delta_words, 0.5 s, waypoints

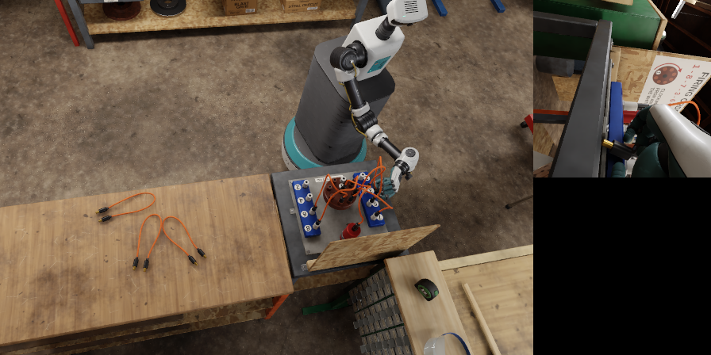R 621 1510 719, -88 42 -22, 8 -34 -94, 16, tips 17 25 106, 17 69 108, 6 43 74, -10 40 66, -21 39 60. Base. Camera 2387, 9 89 45, 100 -10 0

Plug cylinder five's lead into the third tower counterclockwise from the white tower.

R left 4 down 2 tipaway 0 close 4t500504500i500495500m500500500r500500499l500500500 B500500500
